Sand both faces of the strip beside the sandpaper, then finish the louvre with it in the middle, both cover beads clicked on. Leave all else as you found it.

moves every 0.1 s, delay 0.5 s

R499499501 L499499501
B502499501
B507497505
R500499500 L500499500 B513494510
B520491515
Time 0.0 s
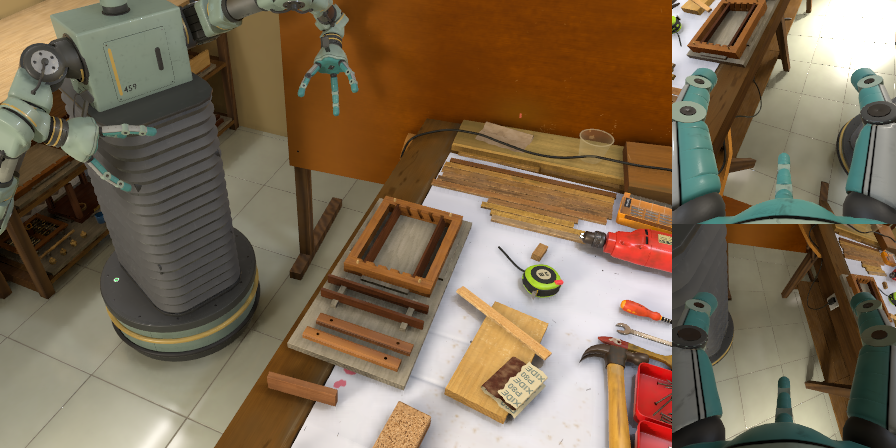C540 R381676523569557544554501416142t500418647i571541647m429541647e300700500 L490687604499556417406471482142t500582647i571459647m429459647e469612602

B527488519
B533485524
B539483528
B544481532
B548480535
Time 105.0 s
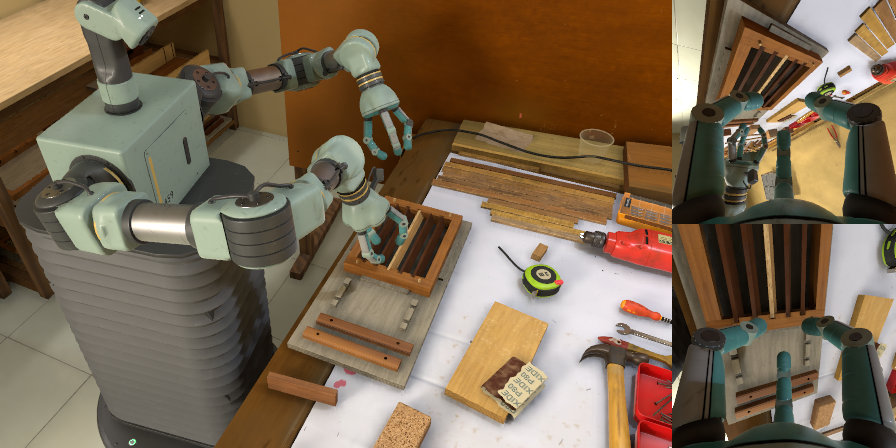C540 R519700469539592505552482417044t500470647i526515646m474515646e468631405 L529684534535580451579502561052t500534647i529483647m471483646e470672613

R487500466503521508500 L493501475512487513500e528475464
R487500466503521508500 L493501476511487513500e524473465
R487500466503521508500 L493501478511488512500e520473468
R487500466503521508500 L494500482509490510500e516479471
R487501466503520508500 L496500487506493507500e511485479
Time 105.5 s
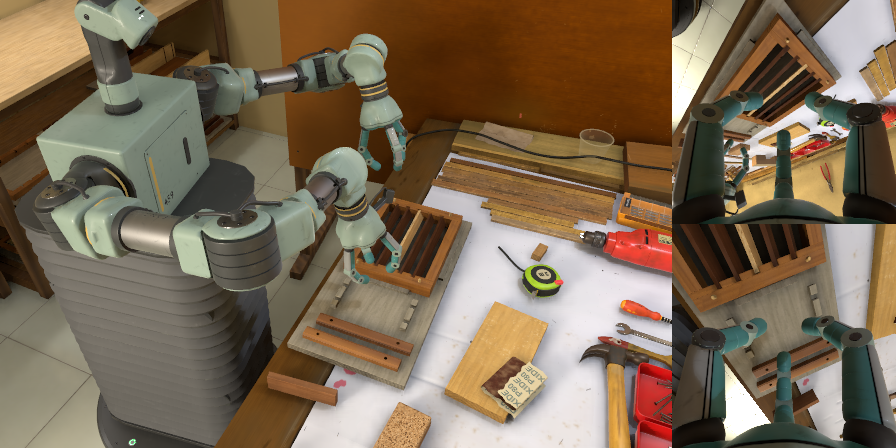C540 R513700454528596499525492403044t500470647i526515646m474515646e463631395 L525685524524593474564505577052t500534647i529483647m471483646e487665597

R487500466503520508500 L497499493503496504500
R487500466503520508500
R487505467503520508500
R488511470503518508500
R492518479502513505500
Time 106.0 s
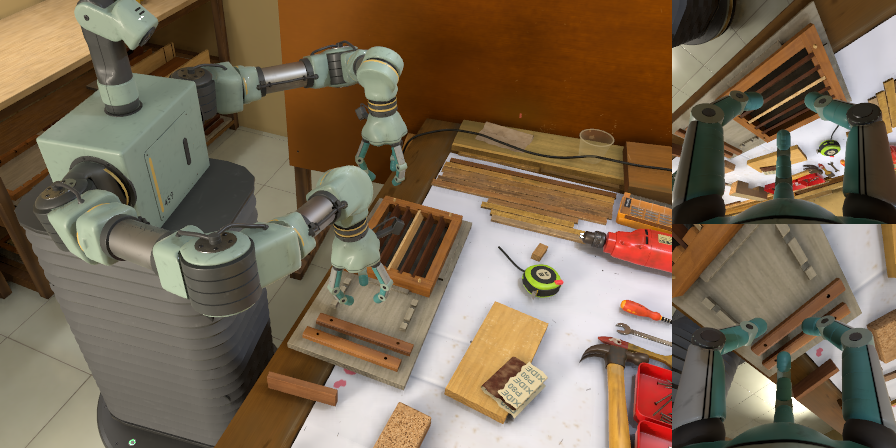C540 R506701437513599498489499401044t500470647i526515646m474515646e456633383 L522686514508599494547501588052t500534647i529483647m471483646e498652580

R495520489
R498515497500502501500
hold
hold
hold
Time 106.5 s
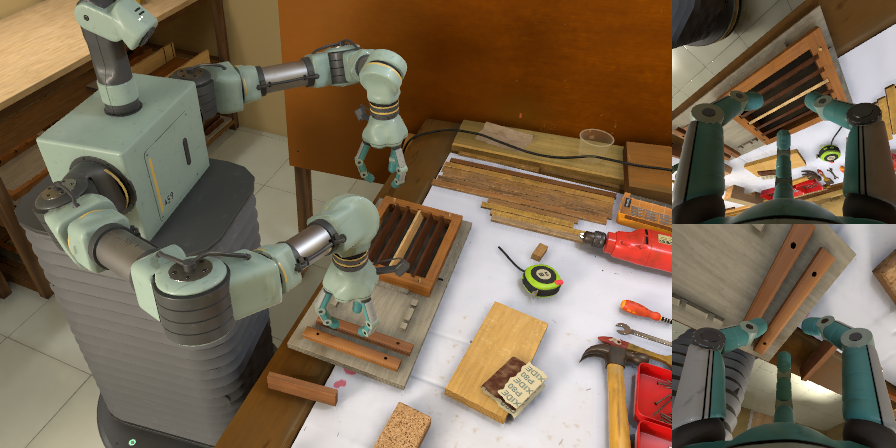C540 R501705423501600501461501408044t500470647i526515646m474515646e449636375 L522686513507600495546501589052t500534647i529483647m471483646e498651579

hold
R499508500
R499518500500500499500
R499525500
R500525500
R500521500
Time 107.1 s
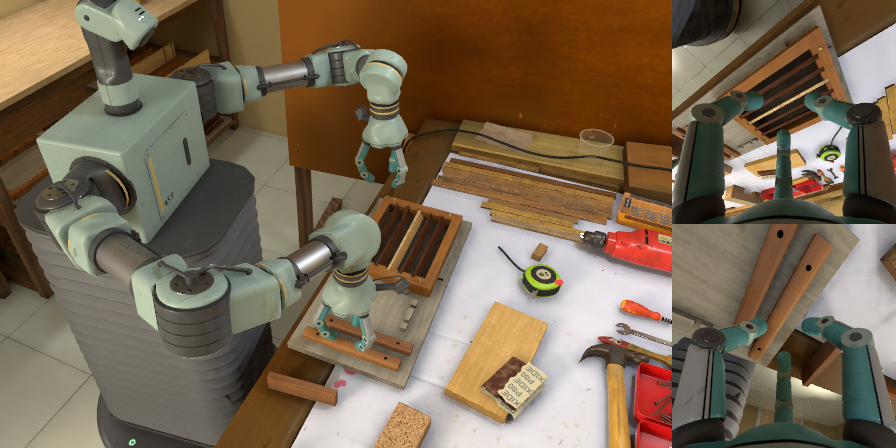C540 R501709422500600501459500409044t500470647i526515646m474515646e449639375 L522686513507600495546501589052t500534647i529483647m471483646e498651579

R499517500
R499509500
hold
R499501500
Rt500505500i496498500m504498500
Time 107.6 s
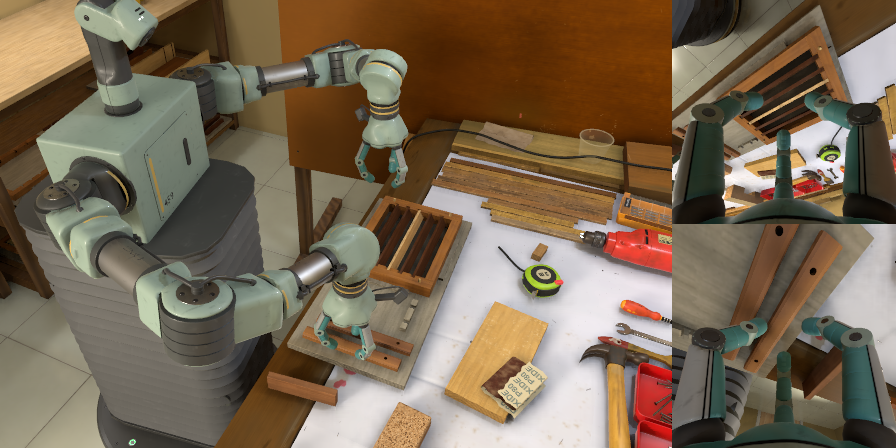C540 R501717422500600501459501409044t500470647i526515646m474515646e450644375 L522686513507600495546501589052t500534647i529483647m471483646e498651579

hold
Rt500505500
Rt500505500i496498500m503498500
Rt500505500m503498501
Rt500500499i496497500m503498500
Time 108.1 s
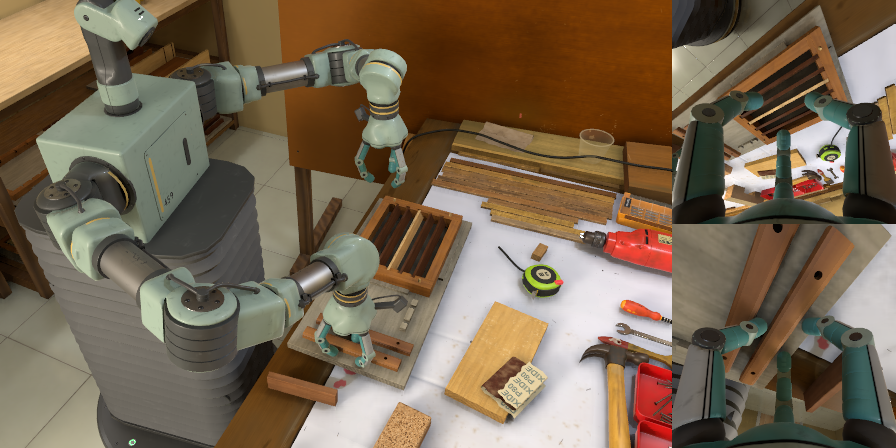C540 R501721422501600500459501409043t500470647i526515646m474515646e451646375 L522686513507600495546501589052t500534647i529483647m471483646e498651579

Rt500500499i496497500m504497500
Ri496497500m504497500
Rt500501500i496497500m504497500
Rt500501500i495497500m505497500
Ri495496500
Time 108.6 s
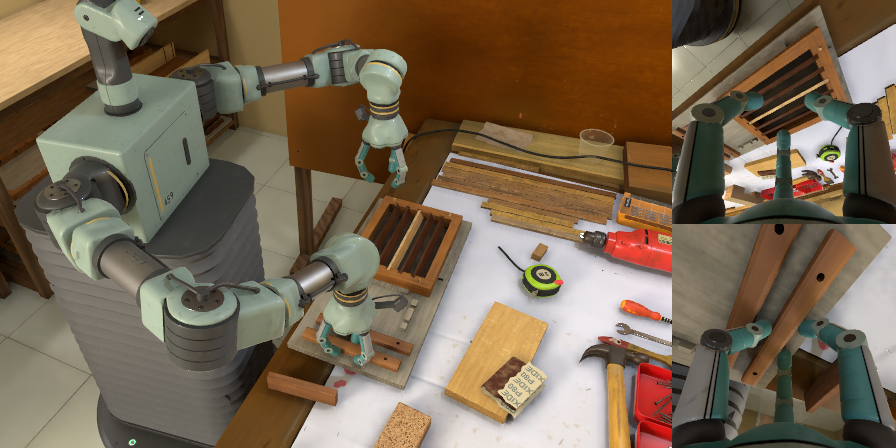C540 R501721423501600501459501409034t500476647i521513647m478513647e451646375 L522686513507600495546501589052t500534647i529483647m471483646e498651579

Ri495496500m505497500
Ri495496499m505497499
Ri494496499m501499499
Ri494496499
Ri495496499
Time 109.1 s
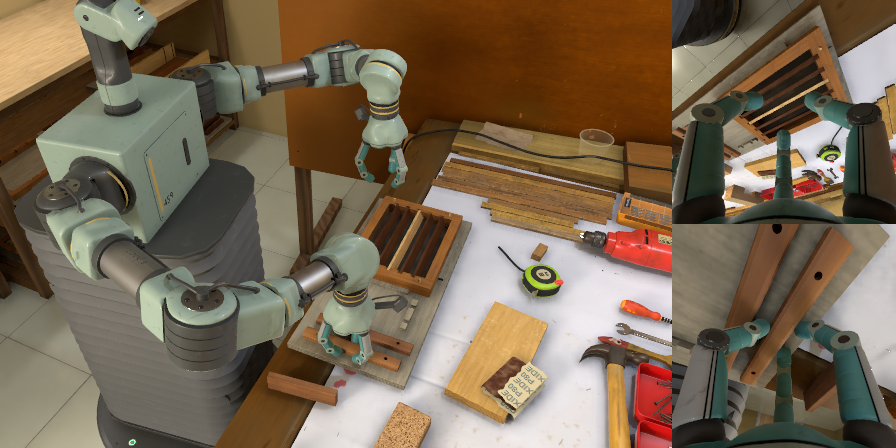C540 R501721422501600500459501409029t500473647i517511647m482511647e451646375 L522686513507600495546501589052t500534647i529483647m471483646e498651579

Ri495495499
Ri494495499
hold
Ri494495499
Ri493494498
hold
Ri493494498
hold
Ri496496498
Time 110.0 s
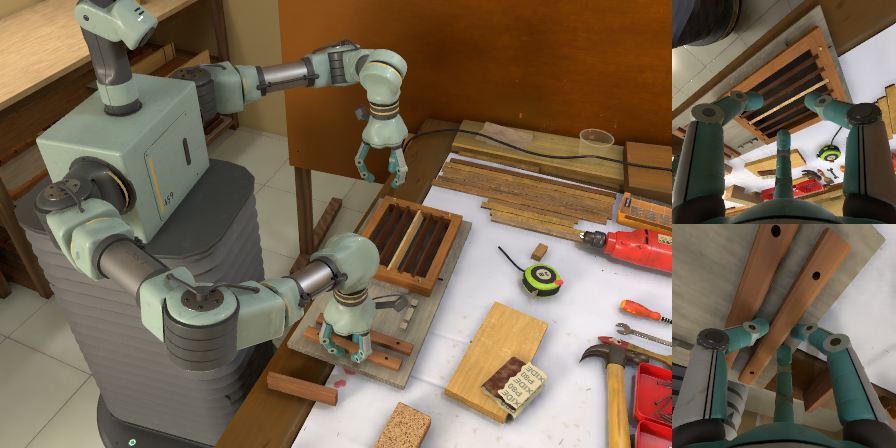C540 R502721422502600500459501409025t500472648i512509648m483510646e451646375 L522686513507600495546501589052t500534647i529483647m471483646e498651579

Rt500512495i487490491m510494495
Rt500520492i478485484m520489489
Rt500525488i474481478m524486484
Ri480482482m518487487
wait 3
R497493500 L498501490
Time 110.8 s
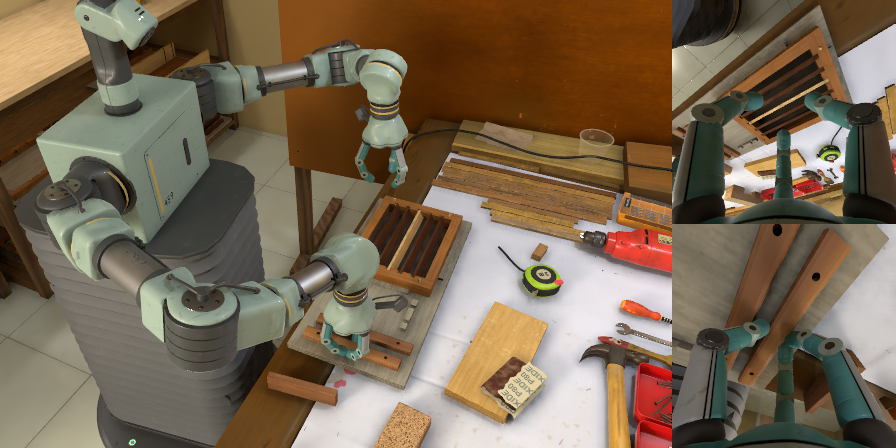C540 R501721422501600500459501409014t500474646i502508645m491508643e451646375 L522686513507600495546501589052t500534647i529483647m471483646e498651579

R497484499e501498501 L496503478e508496481
R496472494e495488496 L493505461501499501500
R493467486t500523490i481482482e489483491 L491506450
R487472472e478482482 L489509442502499502500
R481481460e484490487 L489510439502499502500e513502442
R477489451 L489510438501498502500e510499441
R476492449 L490509438501498501500
R476493449 L490509439501498501500
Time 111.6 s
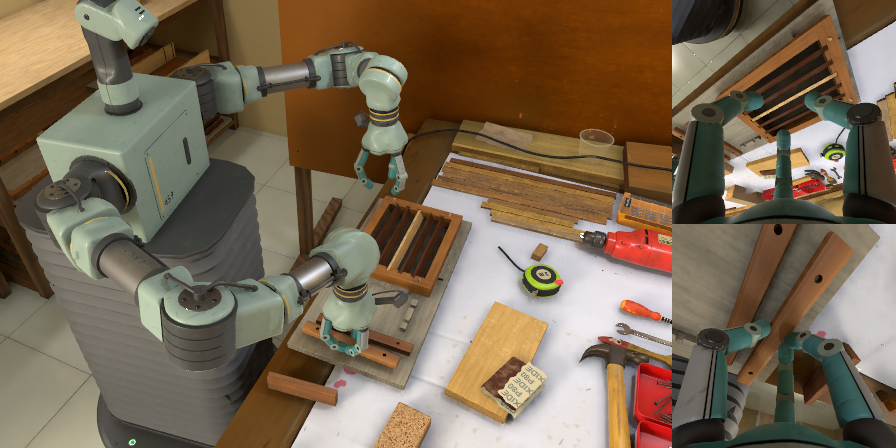C540 R500715421501600500459501409014t500475646i502508645m491508643e448642373 L521688504507600496546501589052t500534647i529483647m471483646e502651569

R478494454 L489510440
R483494464 L490510440500499501500
R487496475 L490510440501499501500
R493496487 L490511441501498501500
R497497495 L489512442501498501500
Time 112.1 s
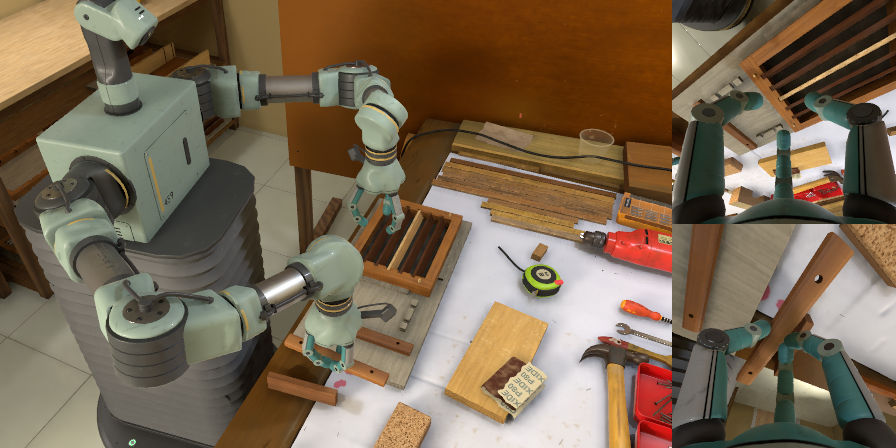C540 R493709404501600501459501409014t500475646i502508645m491508644e436639363 L517692479504600498544500590052t500534647i529483647m471483646e506650548

L488520447
L487526454
L489527467
L491521479
L495513491499500500500
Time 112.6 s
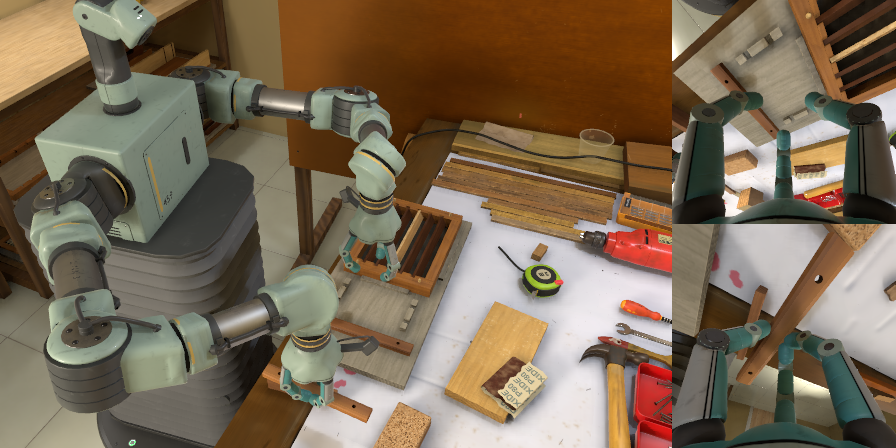C540 R486707388501600501459501409014t500475646i502508645m491508644e423638356 L513697451501600501542499591052t500534647i529483647m471483646e503651519

L497505497
hold
hold
hold
hold
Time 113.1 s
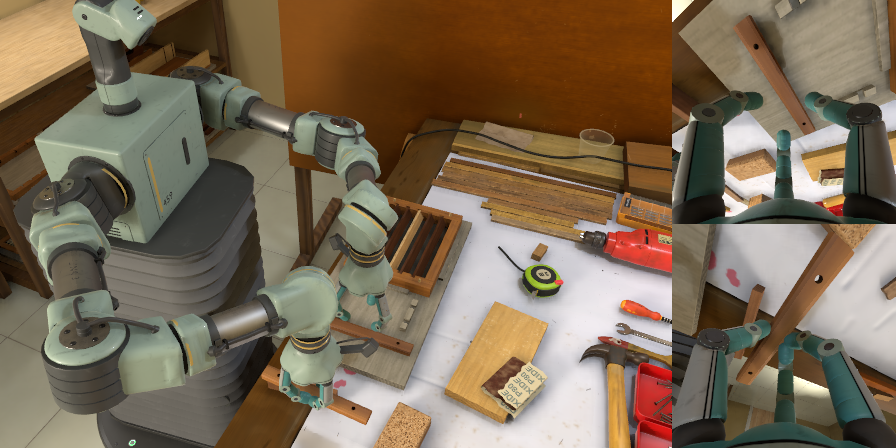C540 R486707388501600501459501409014t500475646i502508645m491508644e423638356 L508708432501600502540498591052t500534647i529483647m471483646e495657500

R499499502 L500498503
R499499503 L500498504
hold
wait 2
L498508501
L498517501
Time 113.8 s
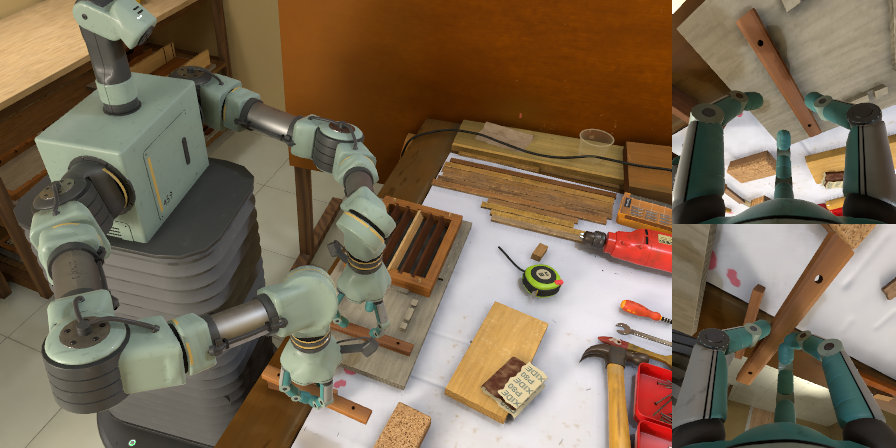C540 R486707388501600501459501409014t500475646i502508645m491508644e423638356 L507709431500600501541499591052t500534647i529483647m471483646e495658499

L497524501
L498524502
L498521502
L499516502
L499509501
